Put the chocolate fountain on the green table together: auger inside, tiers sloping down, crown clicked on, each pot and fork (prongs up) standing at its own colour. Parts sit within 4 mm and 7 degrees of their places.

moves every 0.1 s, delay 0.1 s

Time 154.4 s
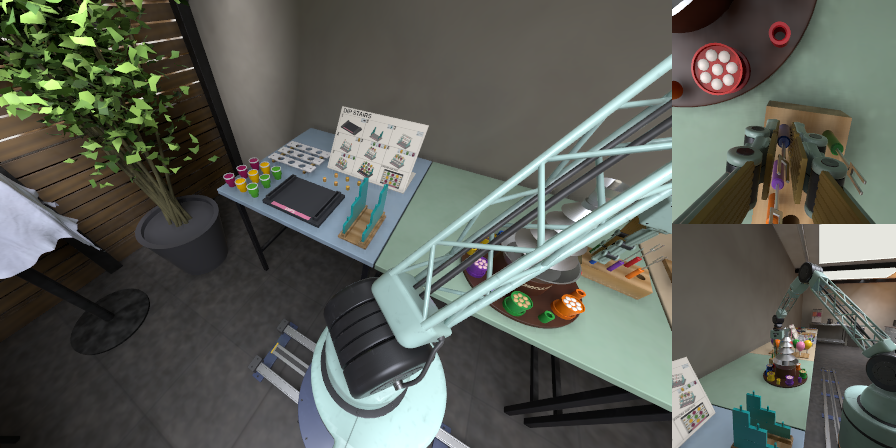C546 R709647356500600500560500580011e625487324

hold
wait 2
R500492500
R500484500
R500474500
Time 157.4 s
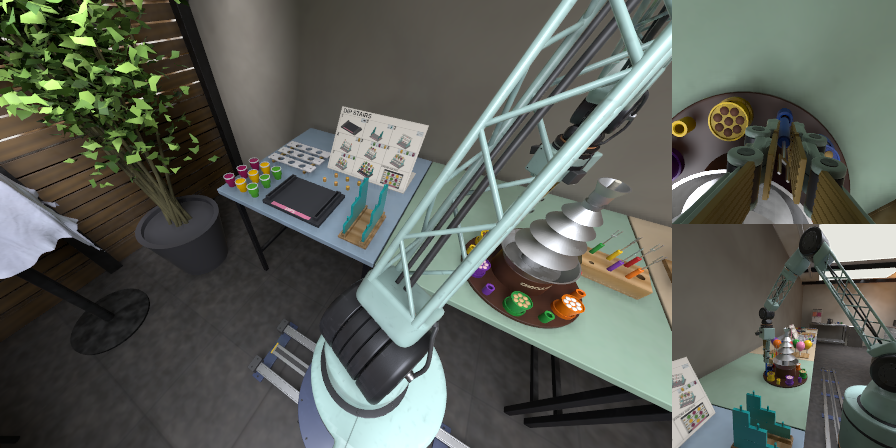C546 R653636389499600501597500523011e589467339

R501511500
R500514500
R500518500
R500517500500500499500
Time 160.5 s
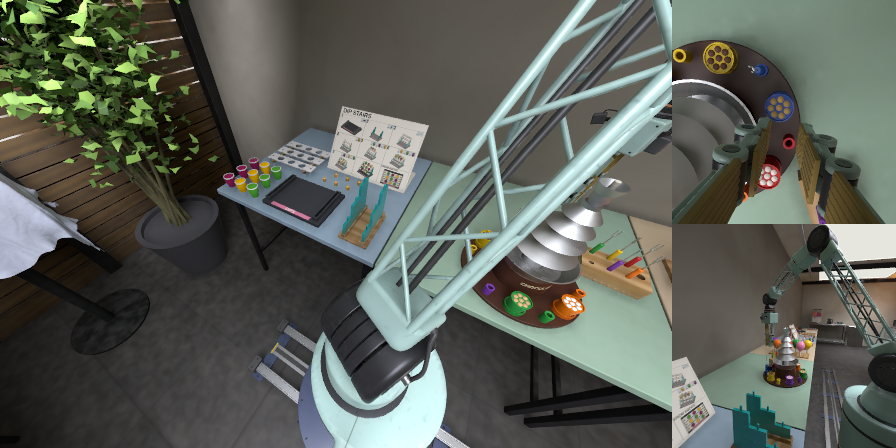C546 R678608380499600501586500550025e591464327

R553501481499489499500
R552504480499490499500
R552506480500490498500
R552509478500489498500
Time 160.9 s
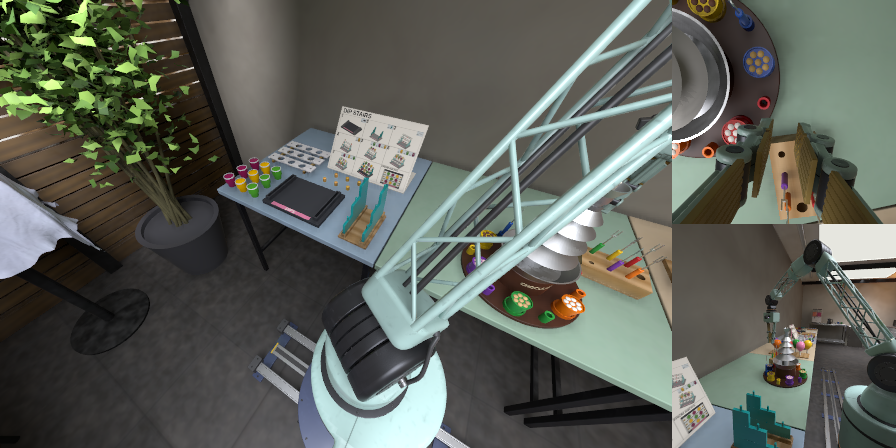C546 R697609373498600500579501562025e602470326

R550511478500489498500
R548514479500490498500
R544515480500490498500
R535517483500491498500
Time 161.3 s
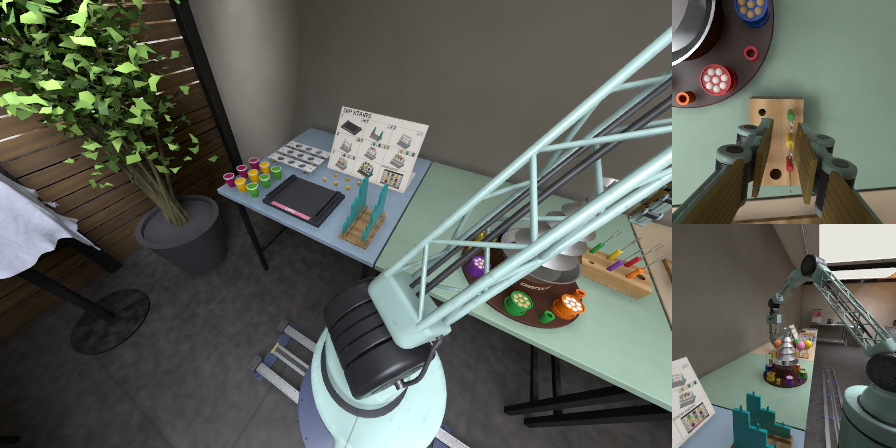C546 R717613364498600501568501573025e616480324

R525518488499492498500
R514516493499494498500
R506512497
R501506499500499498500
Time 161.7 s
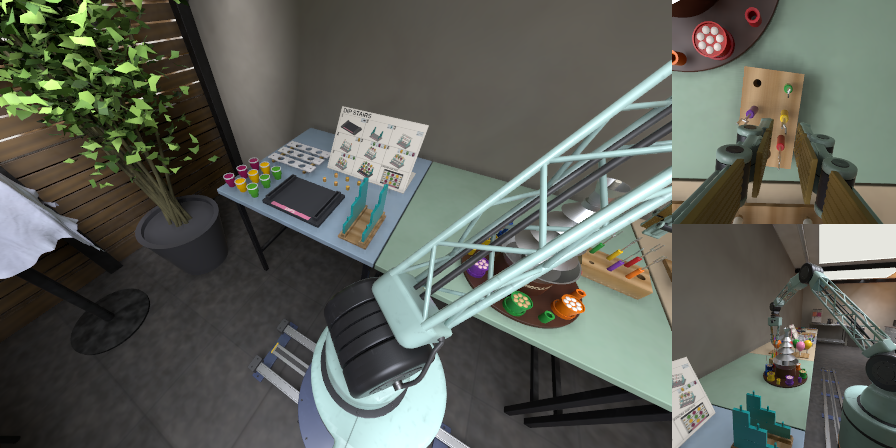C546 R726620360498600500560501580025e625488323

hold
hold
hold
R500507499
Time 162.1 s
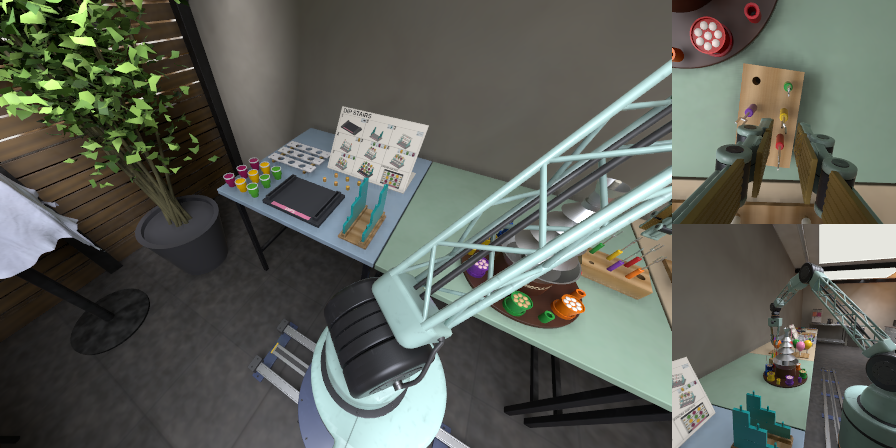C546 R726620360500600500560500580025e625488323

R500515499
R500527499
R500534500
R500539500
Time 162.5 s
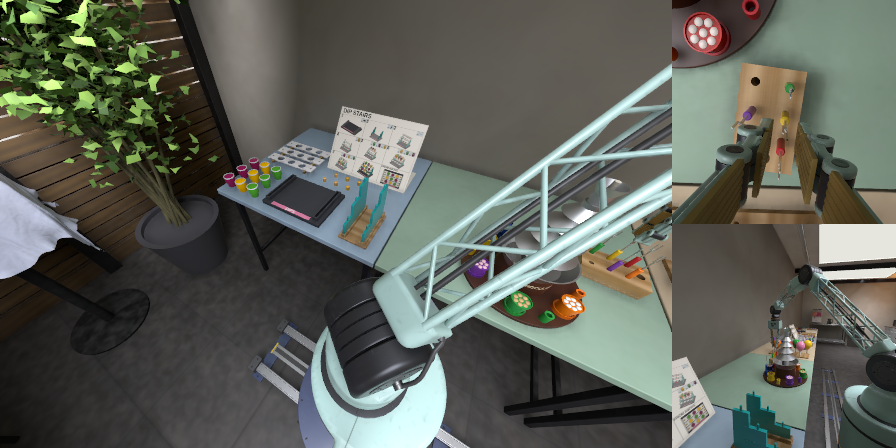C546 R726628360499600500560500580025e627489323

R499538500
R500534500
R500527500
R500519500
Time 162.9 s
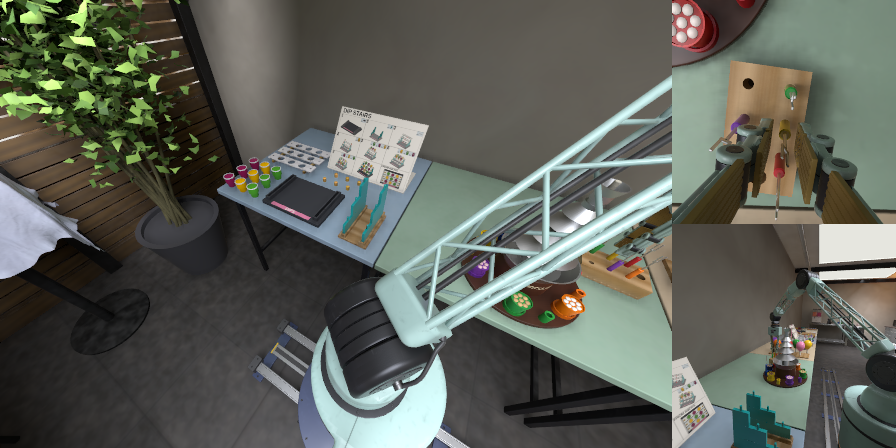C546 R726643360499600500560501580025e632496325

R500511500
R500504500
hold
hold
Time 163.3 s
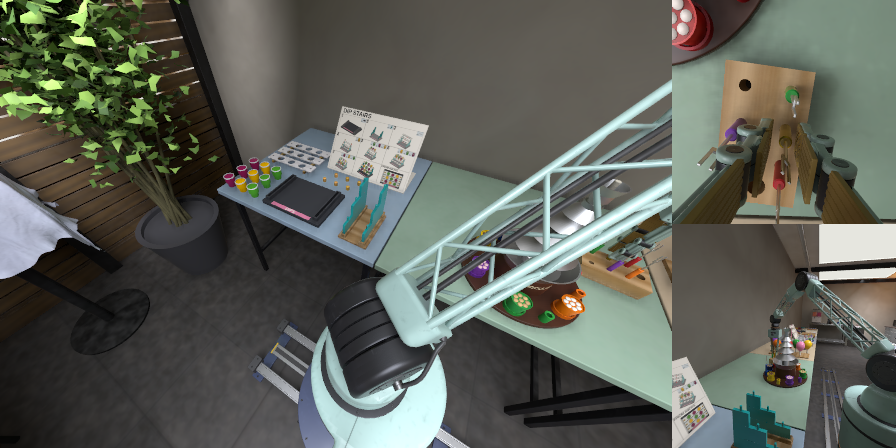C546 R726648360500600500560500580025e634498326

R500499500500500500475
hold
hold
hold
hold
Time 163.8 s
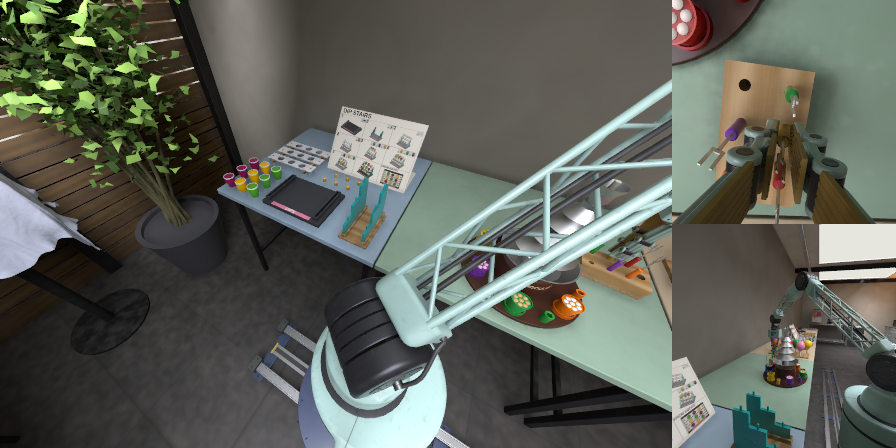C546 R726647360500600500560500580012e634498326

hold
R500500500
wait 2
R500493500
R500484500
R500474500
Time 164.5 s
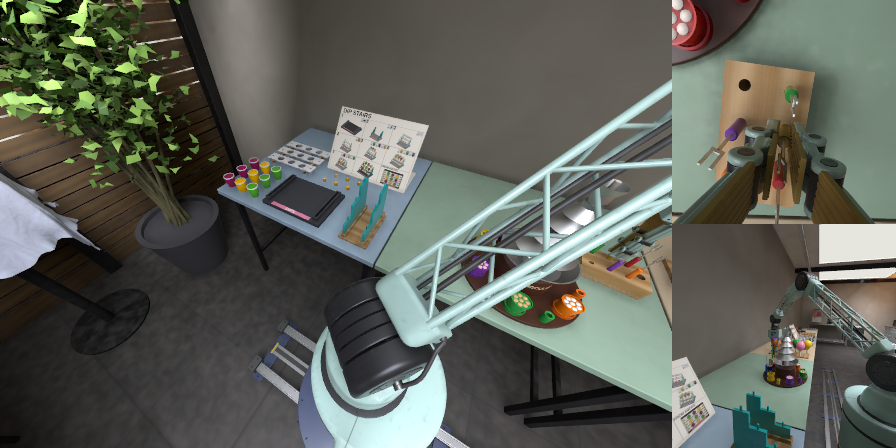C546 R726646360500600500560500580011e633496325

R500469500
R498463498500499500500
R495456496
R486453494500498501500
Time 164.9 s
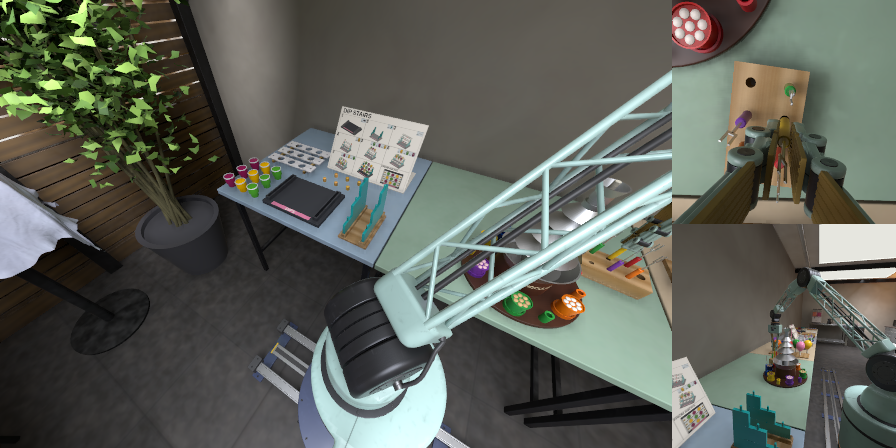C546 R725634359500600500560500580011e629492324

R476455494500498501500
R464462497499498501500
R455468503499498501500
R451476511499497502500
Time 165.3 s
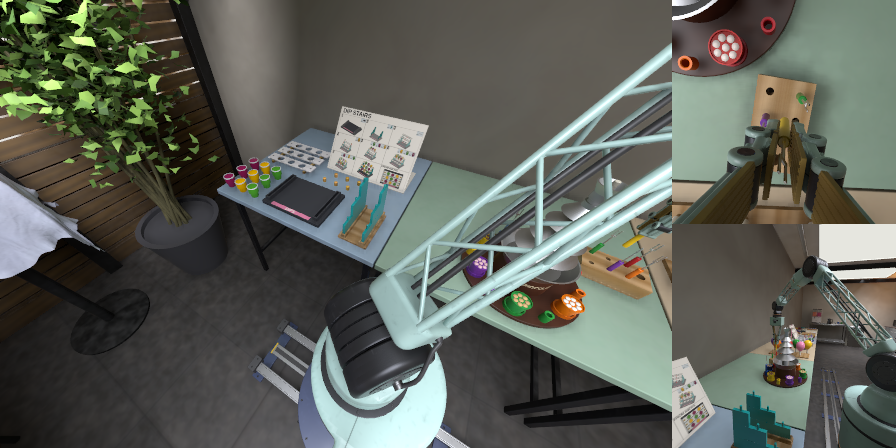C546 R716616357501600501558498582011e616479320

R450480517
R450485523499498502500
R450487527499498502500
R451488529500497502500
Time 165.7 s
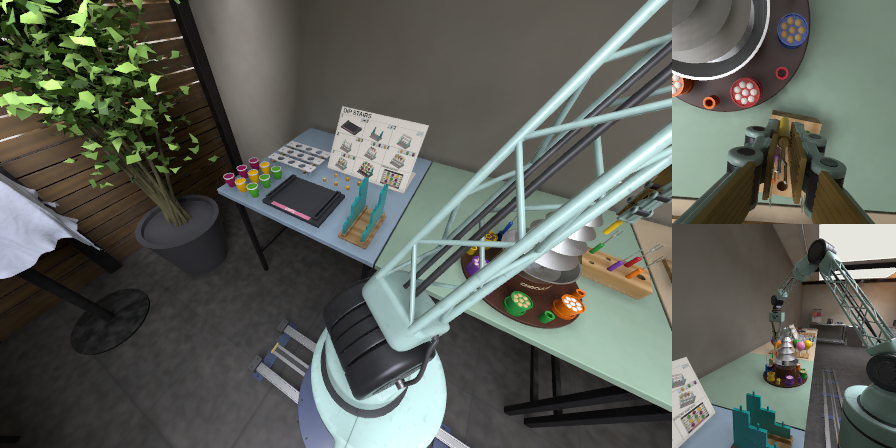C546 R693606365502600500555499584011e596465321

R451489529
R450491527500498503500
R449493524500497502500
R447495520
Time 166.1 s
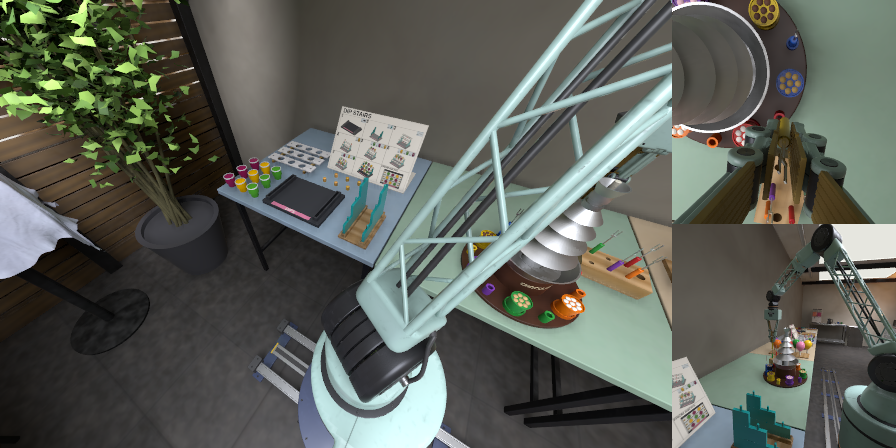C546 R673602376501600499552500585011e582458324

R445498515501498502500
R444505510501498502500
R445512506501497502500
R447519502500497502500
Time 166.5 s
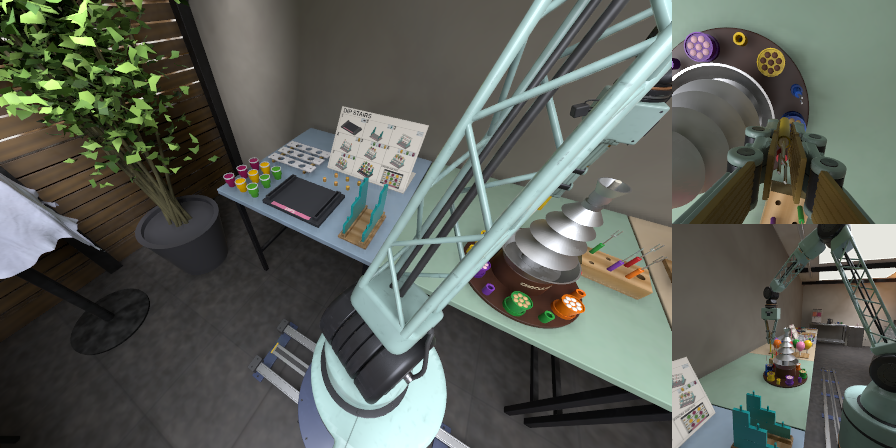C546 R653601381502600500550499587011e571453323

R450526497
R455533493500498503500
R460538489501497502500
R467541486
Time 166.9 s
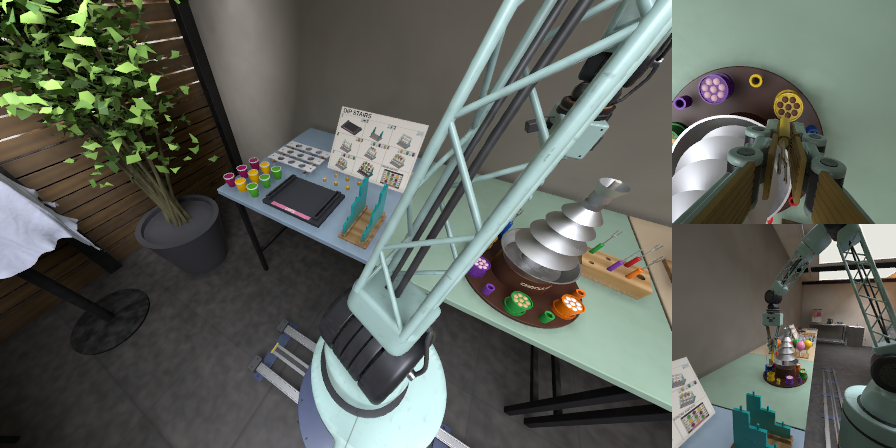C546 R630614380501600500546500589011e563450323

R473542483500498502500
R481538485
R488531489499499501500
R494521494500499500500
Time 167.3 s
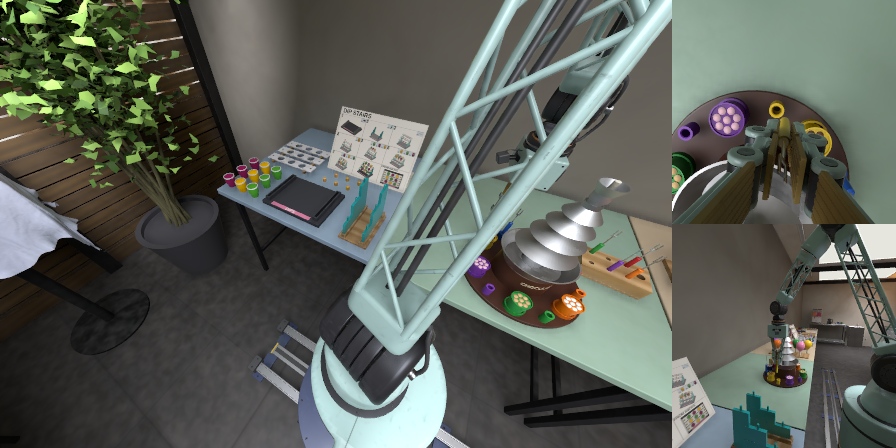C546 R621629374500600500544500590011e565452325

R498514497500499500500
R500506499
hold
R500500500
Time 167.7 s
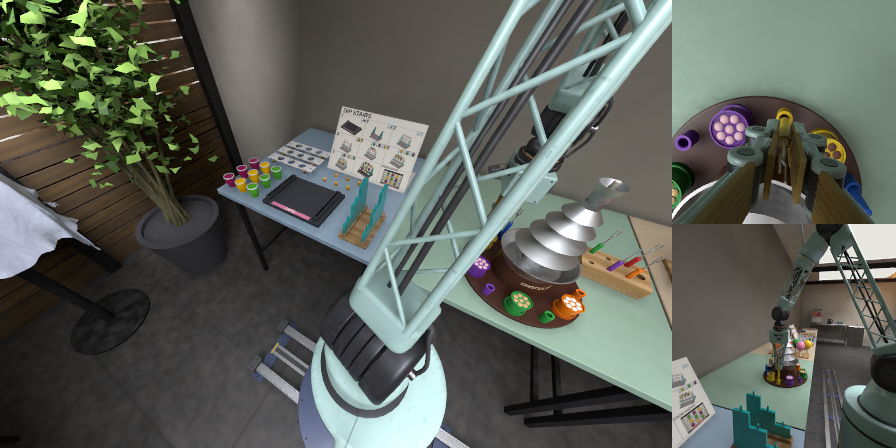C546 R619635372500600500543500590011e569454328

R500500500
R500501500
R500504500
R500509500
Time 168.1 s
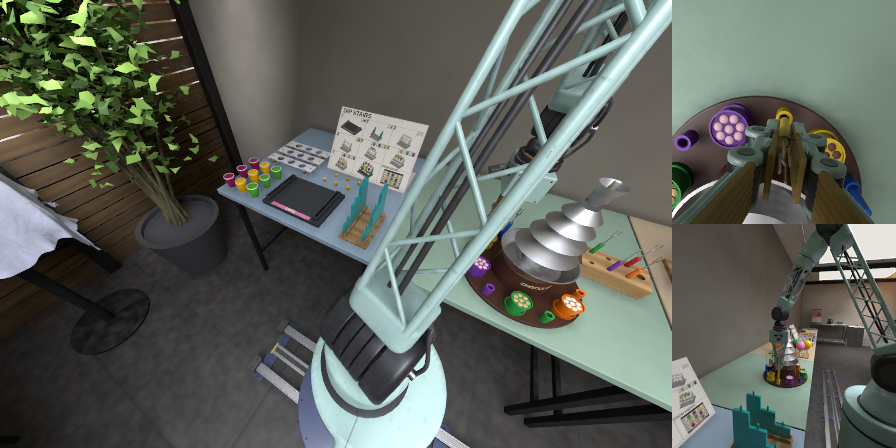C546 R619636372500600500543500590011e569454329

R500511500
R500512500
R500515500
R500518500
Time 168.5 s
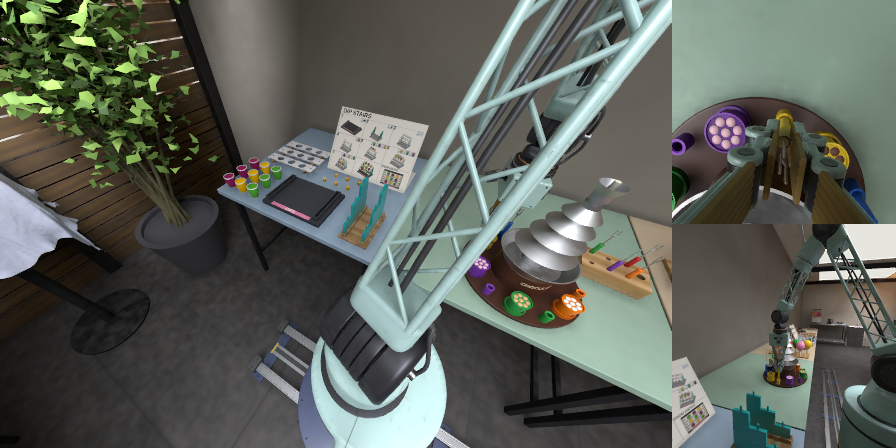C546 R619641373500600500543500590011e573456332

R499515500
R499510500
R500505500
hold
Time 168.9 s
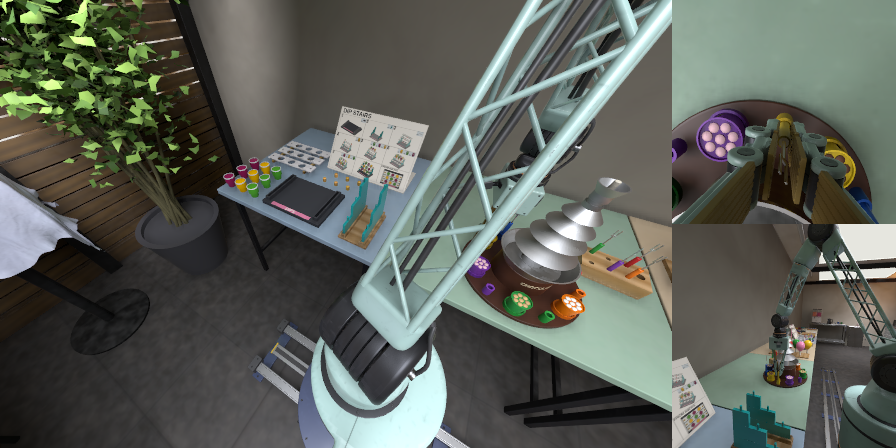C546 R619646372500600500543500590011e575459334

R500500500
hold
R500500500500500500525
hold
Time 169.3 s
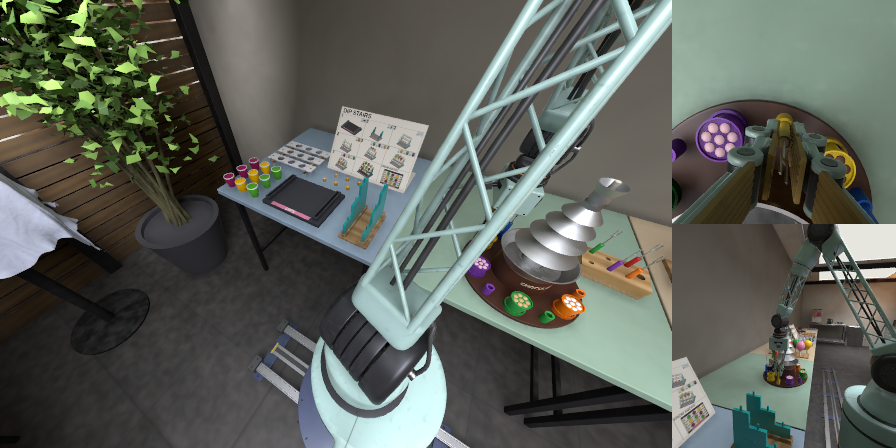C546 R619646372500600500543500590011e576459334

hold
hold
hold
hold
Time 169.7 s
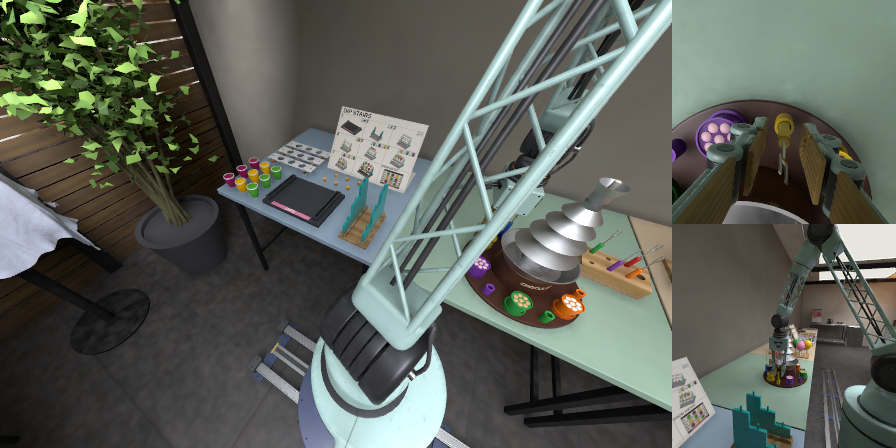C546 R619646372500600500543500590036e576459334

hold
hold
hold
R500491500
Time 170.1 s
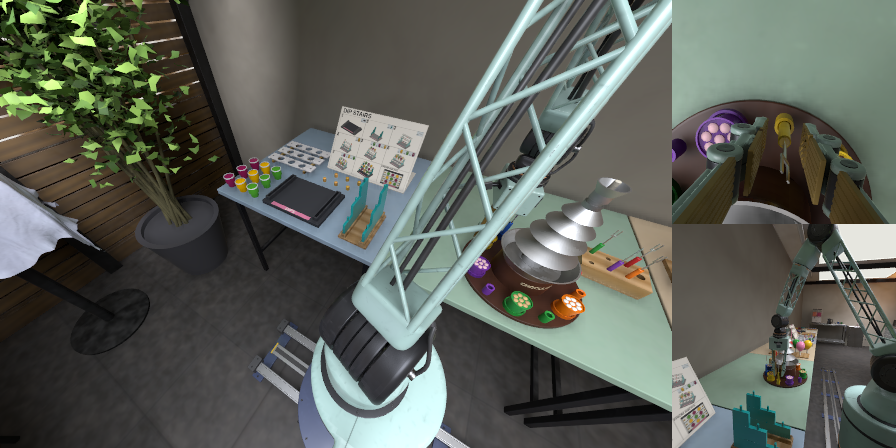C546 R619646372500600500543500590036e576459334

R500481500
R501464499500499500500
R502453499
R505444498500499500500
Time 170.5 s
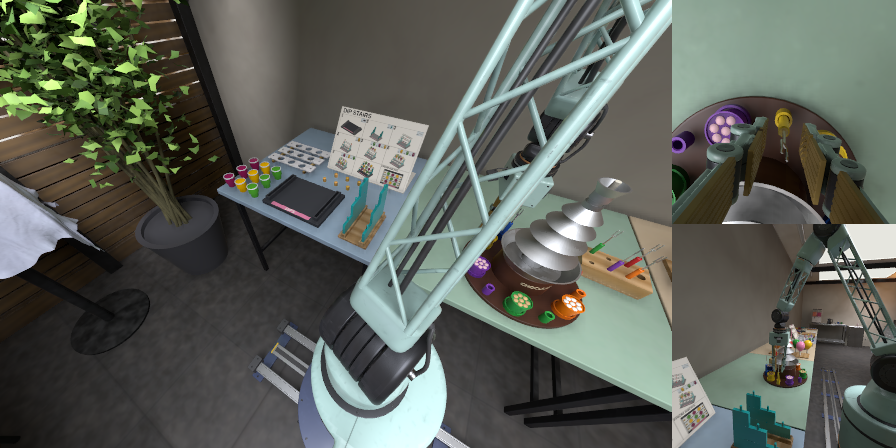C546 R619636372500600500542500591036e570455330

R511443501500498500500
R519447506499497501500
R527453513
R537463520499498501500
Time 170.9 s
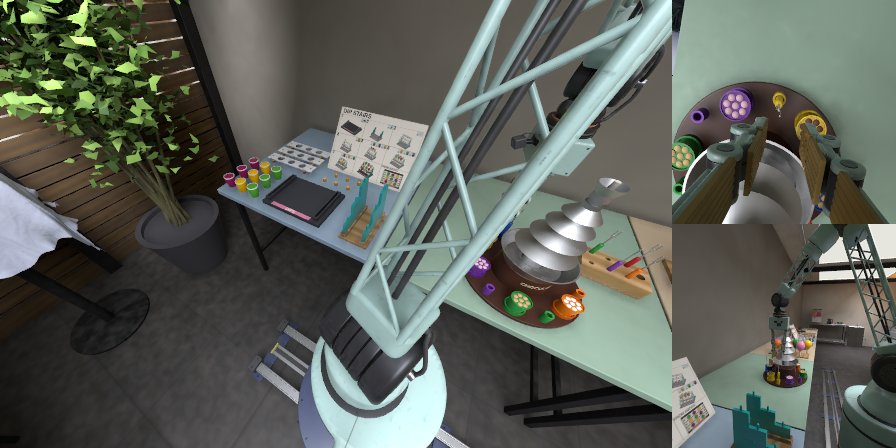C546 R627611375500600501539499592036e559448318

R544471523499497500496
R551481521500497500500
R555488515500498500494
R558493504500498499500
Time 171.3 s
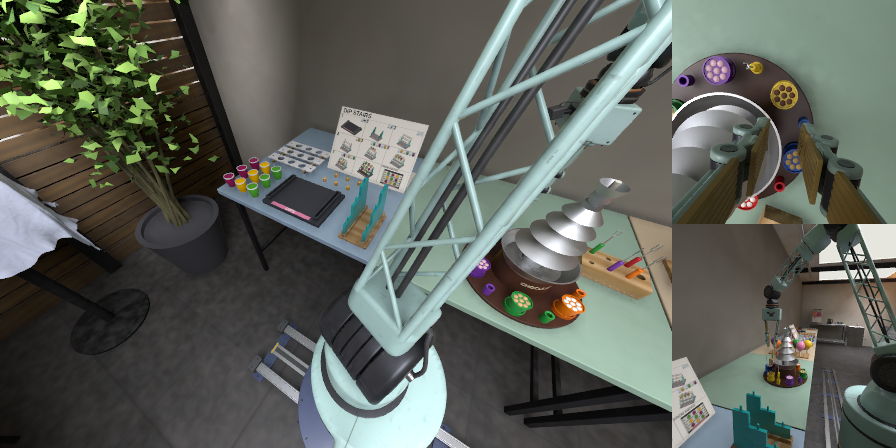C546 R643601382499600500536501593029e565451321

R559498496500497499496
R558503486501497499500
R557507481501498498500
R554509475500498498500
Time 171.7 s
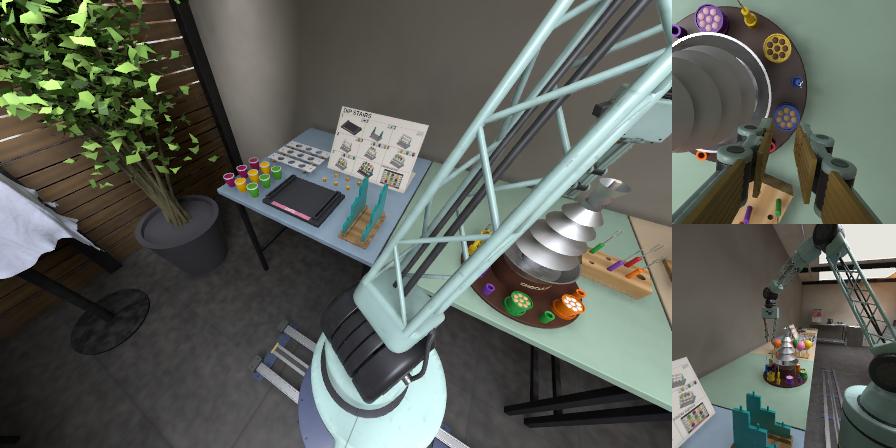C546 R670601378498600500533501595024e584459324

R552511472500497498500
R551514470
R550515469500498498500
R550516469500498497500
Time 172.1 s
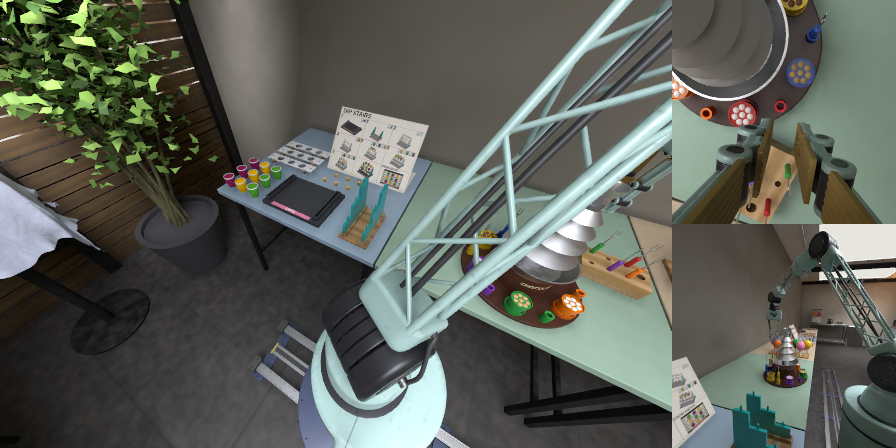C546 R688604368498600501530500595024e595464322

R550518469499498498500
R548519470499498498500
R545522472499497498500
R536522475
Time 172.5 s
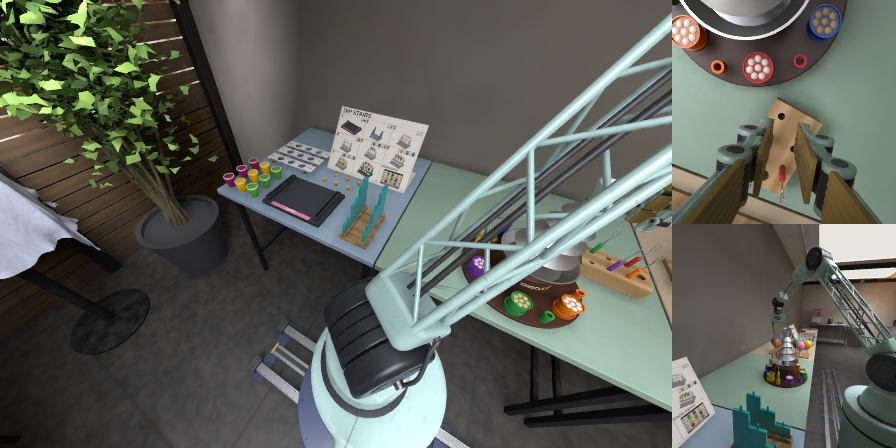C546 R710612355498600500526500597024e613475318

R527522481500498498500
R515519489
R507514495
R502508499499500498500
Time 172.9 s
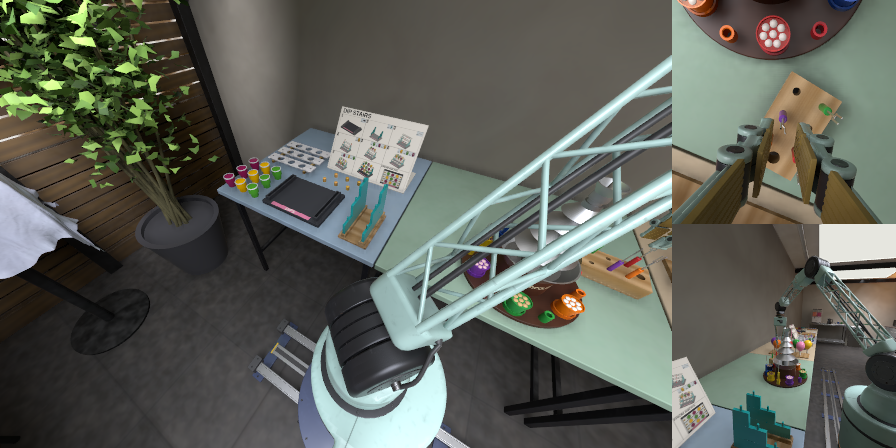C546 R718620350498600501524500597024e620481316

hold
hold
hold
R500507500
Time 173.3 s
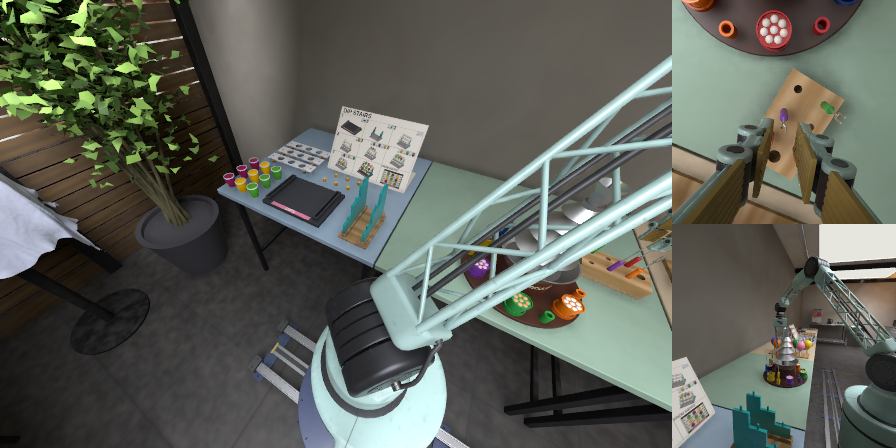C546 R718620349499600500524500597024e620480317

R500515500
R500527500
R500534500
R500538500
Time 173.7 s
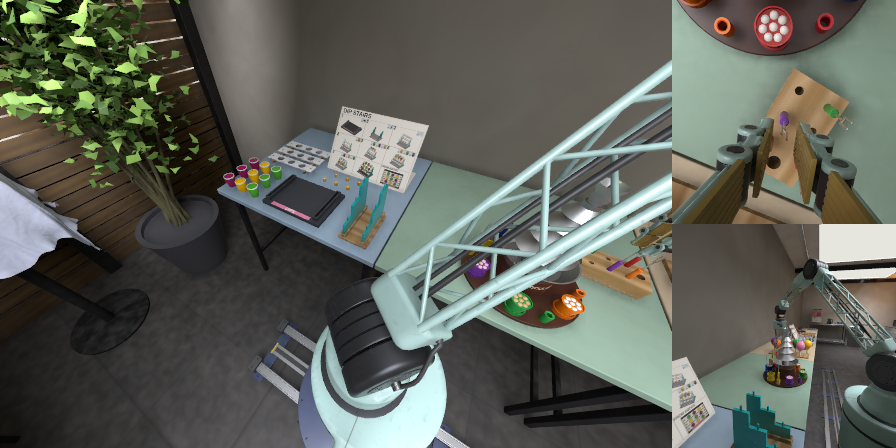C546 R718628349499600500524500597024e622483317

R500538500
R500534500
R500528500
R499519499
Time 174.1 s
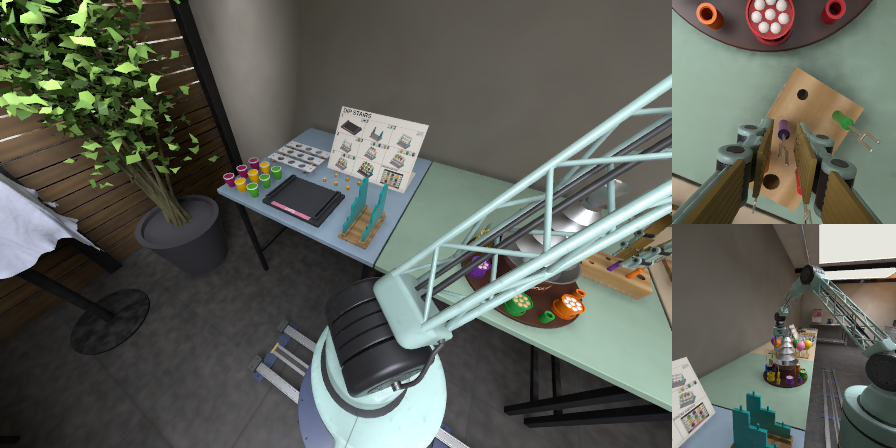C546 R718643349499600500524500597024e628489319

R500511500
R500504500
hold
hold
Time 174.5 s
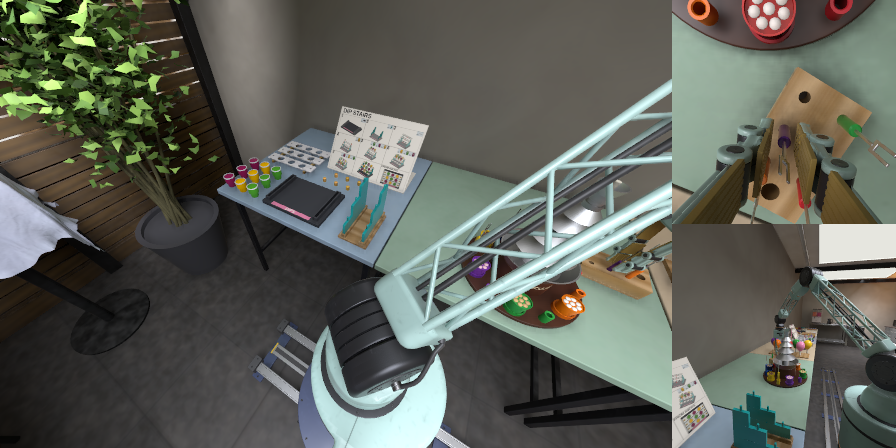C546 R718648349499600500524500597024e630491320

R500500500500500500475
hold
hold
hold
hold
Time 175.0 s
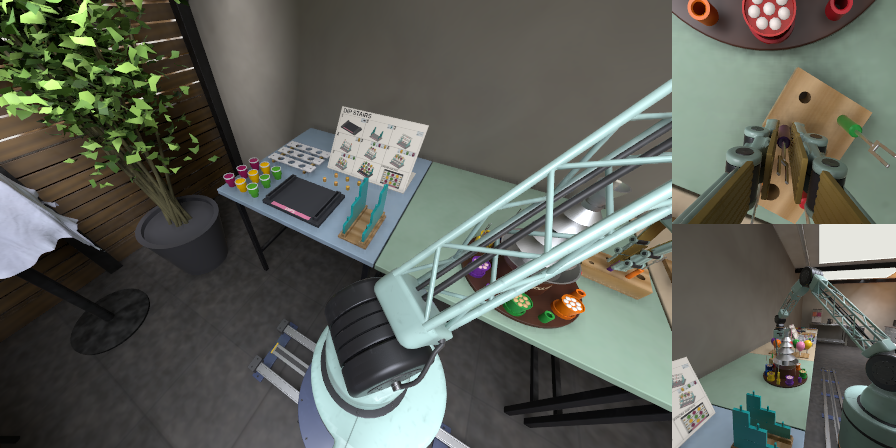C546 R718648349499600500524500597011e630491320

hold
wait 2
R500491500
R500482500
R500473500
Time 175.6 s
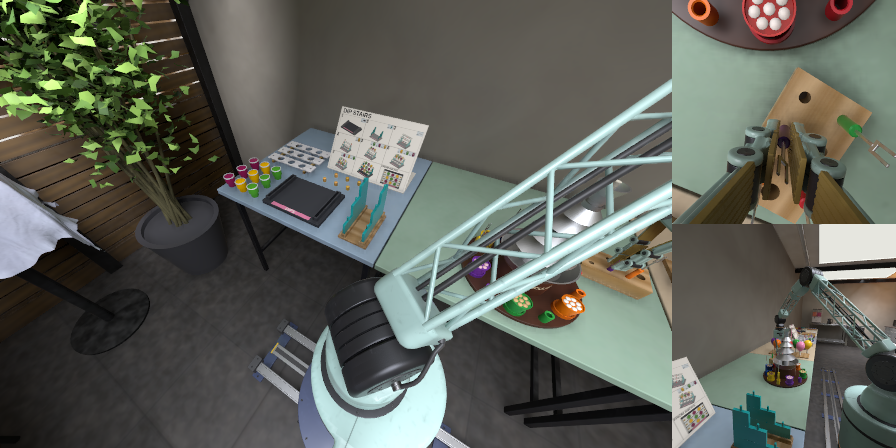C546 R718646349499600500524500597011e628489319

R499470499500499500500
R493467495500497500500
R485467490500495500500
R472472481500494501500
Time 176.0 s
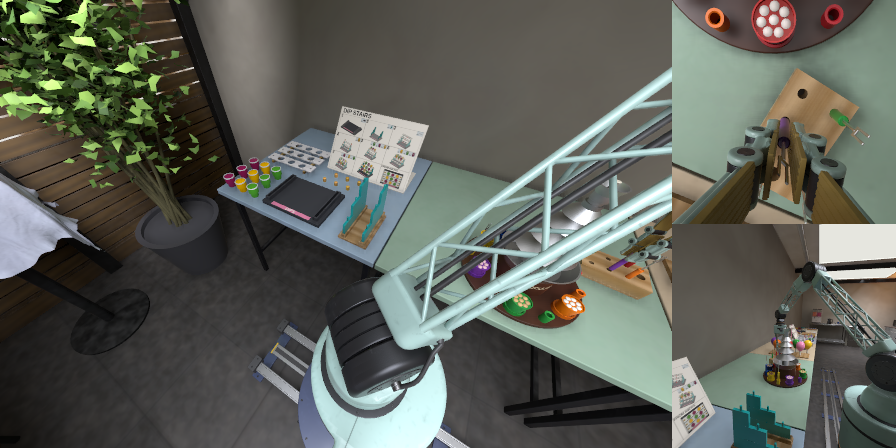C546 R716633348500600500521500598011e621482316

R462479473500494501500
R455487468499494501500
R452491467499494502500
R451495467499494502500
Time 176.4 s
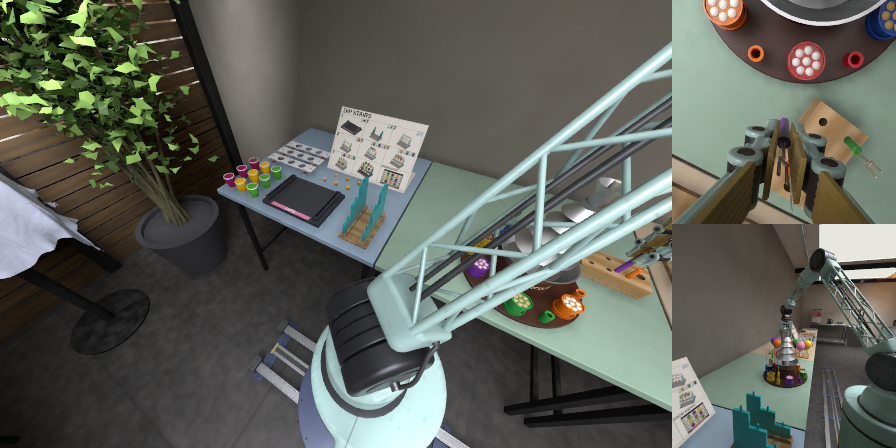C546 R703625339502600501514499599011e610471311

R450495466499494502500
R449496468499494502500
R449497469498494503500
R447498473498494503500
